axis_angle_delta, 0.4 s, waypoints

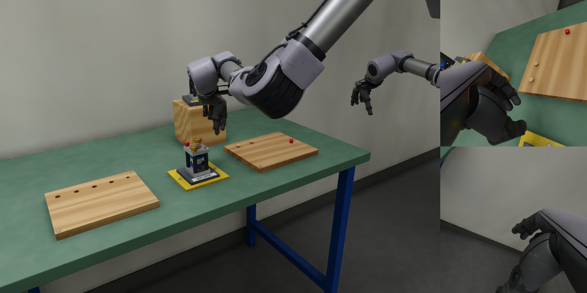R 612 -203 945, 5 -22 -97, 99 -12 7, 96, tips 15 -12 123, 26 105 124, 5 106 125, -16 106 122, -40 102 103. L 468 447 987, 0 1 -100, -86 51 0, 23, tips 15 -27 124, 22 -66 125, 5 -66 125, -11 -40 66, -27 -38 59. Base. Camera -517 721 1365, 88 -25 -40, -28 -96 -3

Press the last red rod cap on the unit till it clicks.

right position: 0.0 0.0 0.0; index: 0.0 0.0 0.0; ring: 0.0 0.0 0.0
left position: 3.1 -14.9 -2.9; rotation: 0.00 0.01 -1.00 23.5; gripper: 2.4; thumb: 0.0 0.1 0.0; index: 0.0 0.0 0.0; ring: 0.0 0.0 0.0; little: 0.0 0.0 0.0
